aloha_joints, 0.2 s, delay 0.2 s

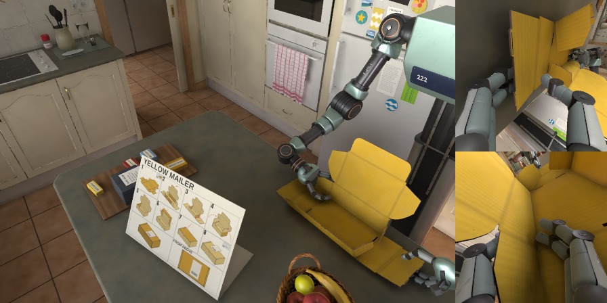R joints 18 9 50 80 -97 1, 451 -103 31, -12 95 -27, 91 0 -42, 27, tips 0 -28 144, 12 19 145, -12 15 144. L joints 17 22 64 73 -92 79, 493 240 40, 2 -79 -61, 1 -61 79, 30, tips 0 24 145, 12 -24 147, -12 -23 147. Torso joints 878. Base. Camera 1219 407 942, -41 -66 -63, -83 56 -4
[0.293, 0.392, 1.119, 1.274, -1.605, 1.379, 0.24, 0.000, 0.024, 0.145, 0.012, -0.024, 0.147, -0.012, -0.023, 0.147, 0.322, 0.165, 0.866, 1.395, -1.688, 0.026, 0.22, 0.000, -0.028, 0.144, 0.012, 0.019, 0.145, -0.012, 0.015, 0.144, 0.878, 0.000, 0.000, 0.000]

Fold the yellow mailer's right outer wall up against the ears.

[0.298, 0.389, 1.117, 1.270, -1.607, 1.383, 0.23, 0.000, 0.024, 0.145, 0.012, -0.023, 0.146, -0.012, -0.023, 0.146, 0.445, 0.156, 0.619, 1.354, -1.744, 0.153, 0.29, 0.000, -0.030, 0.145, 0.012, 0.023, 0.146, -0.012, 0.023, 0.146, 0.877, 0.000, 0.000, 0.000]
